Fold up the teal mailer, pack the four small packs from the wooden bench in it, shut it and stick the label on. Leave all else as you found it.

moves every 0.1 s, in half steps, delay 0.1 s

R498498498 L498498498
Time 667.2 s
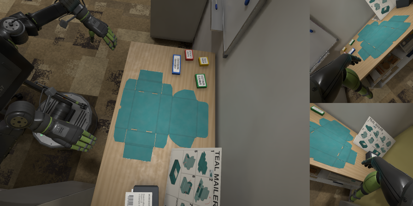C568 R428668282500600500594500466096t515488623i521606624m504606625r487607622l472604602e351653244 L436672400500600500406500534096t515512623i521394624m504394625r487393622l472396602e385668464

hold
R498500500504502499500
R501502504512502499500
R504504507518504500500e495504495
R505502511526508498500e497502497
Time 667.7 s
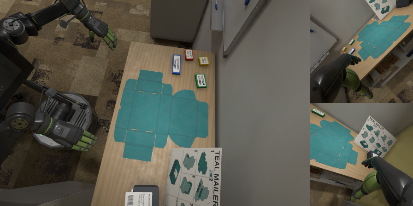C568 R428669283500600506594502465096t515488623i521606624m504606625r487607622l472604602e351653244 L436672400500600500406500534096t515512623i521394624m504394625r487393622l472396602e385668464

R506502517534510499500e497506497
R510502518541512501500e495508495
R513498520549516501500e490510490
R515490521557520500500e490516490 L498496498
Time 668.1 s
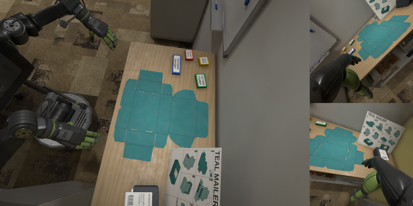C568 R431669289502592538589516458096t515488623i521606624m504606625r487607622l472604602e349655243 L436672400500600500406500534096t515512623i521394624m504394625r487393622l472396602e385668463

R517486521564524502500e492516490 Le500500500
R518478518571526505500e490516490
R521464512577528506500e487516487
R525458503584532510500e487520488
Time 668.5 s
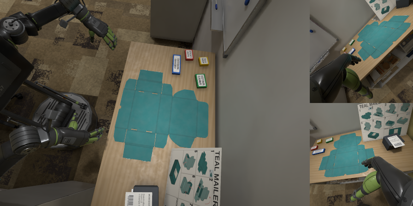C568 R435664294509566574581538456096t515488623i521606624m504606625r487607622l472604602e348657241 L436672400500600500406500534096t515512623i521394624m504394625r487393622l472396602e385668464

R530446495591534513500e490516490
R532438487595534514500e485518489
R531436475596534516500e488520490
R530436461598532519500e492520493
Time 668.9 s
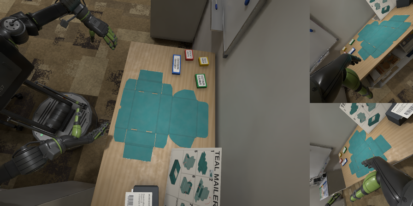C568 R445648295531498595564575481096t515488623i521606624m504606625r487607622l472604602e344662238 L436673401500600499406500534096t515512623i521394624m504394625r487393622l472396602e385667464

R530442450598528519500e490518494
R532450448597524520500e496518499
R532462448595520522500e500514502
R533478456592518525500e508514507
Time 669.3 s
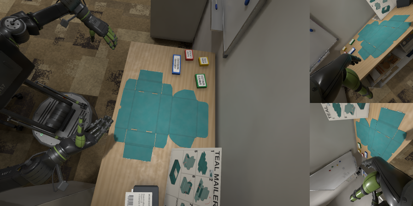C568 R453635287548448571553582524096t515488623i521606624m504606625r487607622l472604602e343665238 L436673401500600499406500534096t515512623i521394624m504394625r487393622l472396602e385668463

R482512504463494490500e507490503
Re500486500
R479510505e502486500
hold
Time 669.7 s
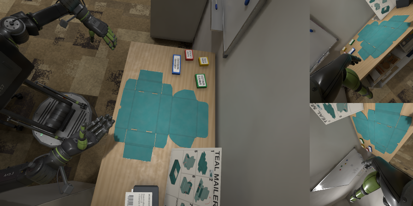C568 R453635286550445567551581528096t515488623i521606624m504606625r487607622l472604602e343666238 L436673400500600500406500534096t515512623i521394624m504394625r487393622l472396602e386668463

hold
R497498495 B502502500
R497498495500500500500 B509510499
R502502498500500500500
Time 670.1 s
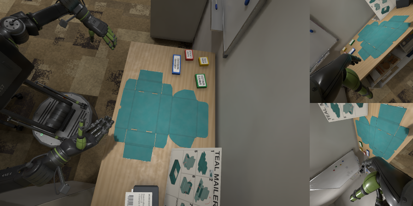C568 R453635286548449571553582523096t515488623i521606624m504606625r487607622l472604602e344665238 L436672400500600500406500534096t515512623i521394624m504394625r487393622l472396602e386668463

hold
hold
L501498496
hold
hold
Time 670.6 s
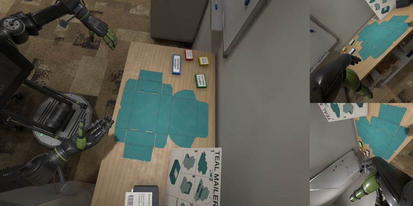C568 R453635286548449571553582523096t515488623i521606624m504606625r487607622l472604602e344665238 L436672400500600500406500534096t515512623i521394624m504394625r487393622l472396602e386668463

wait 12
R501500496
R503500503
R502500510
R503500512
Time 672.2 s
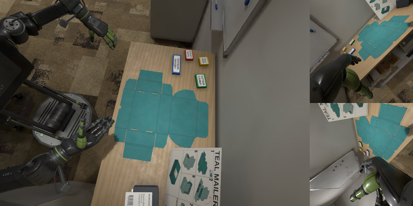C568 R453635287548449571553582523096t515488623i521606624m504606625r487607622l472604602e345665239 L436672400500600500406500534096t515512623i521394624m504394625r487393622l472396602e386668463

R500500508
hold
R497498497511502504500
R499496494517502504500
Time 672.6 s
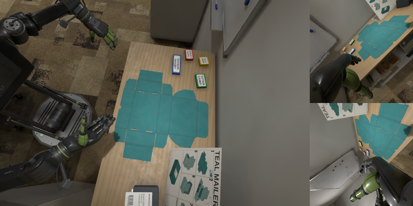C568 R454635289548448571553582523096t515488623i521606624m504606625r487607622l472604602e345665239 L436672400500600500406500534096t515512623i521394624m504394625r487393622l472396602e385668463

hold
hold
R495498497 B499504500
B497515500
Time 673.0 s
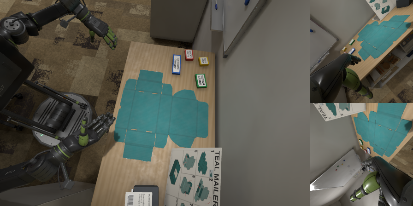C568 R454635289550445567551581529096t515488623i521606624m504606625r487607622l472604602e345666239 L436672400500600500406500534096t515512623i521394624m504394625r487393622l472396602e385668464

B494528500
B492534500
B493530500
B496517500
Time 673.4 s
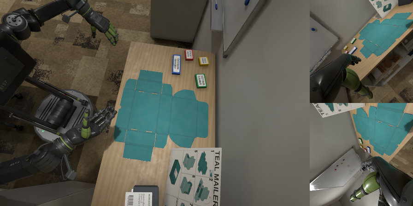C568 R455635298550445567551581529096t515488623i521606624m504606625r487607622l472604602e346666249 L438672409500600500406500534096t515512623i521394624m504394625r487393622l472396602e386668474

B504507500
B515507499
R503504487 B528514498
B539521498
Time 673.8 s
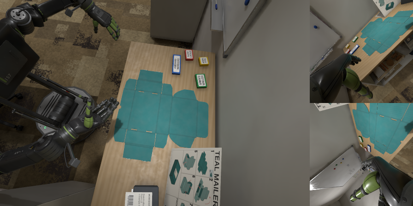C568 R459635301550444566552580529096t515488623i521606624m504606625r487607622l472604602e353666254 L441671413501600500406501534096t515512623i521394624m504394625r487393622l472396602e395668479

B546527498
B548529498
B547528498
B542524498
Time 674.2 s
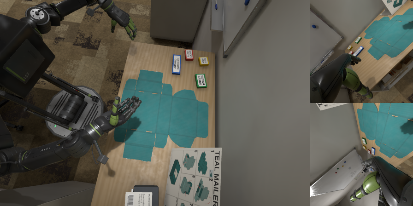C568 R484636307550445567551581528096t515488623i521606624m504606625r487607622l472604602e377666258 L467673418499600500406500535096t515512623i521394624m504394625r487393622l472396602e419668483

B533519498
B521512499
B509505499
hold
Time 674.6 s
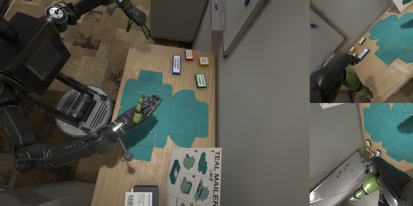C568 R498636308551445566552581528096t515488623i521606624m504606625r487607622l472604602e387666259 L482673420499600500406500535096t515512623i521394624m504394625r487393622l472396602e431668484

hold
hold
hold
hold
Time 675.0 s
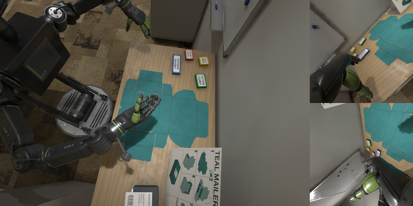C568 R497635307551445566552581528096t515488623i521606624m504606625r487607622l472604602e387666260 L480672419500600500406500535096t515512623i521394624m504394625r487393622l472396602e431668484

hold
hold
hold
hold
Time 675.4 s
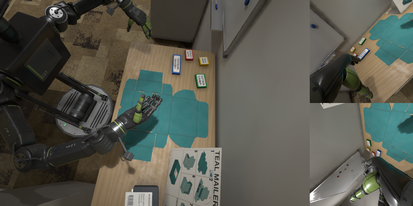C568 R497635308551445566552581528096t515488623i521606624m504606625r487607622l472604602e387666260 L481672420500600500406500535096t515512623i521394624m504394625r487393622l472396602e431668484

hold
R498496500502500500500
R498490500507500503500
R498484500515500505500
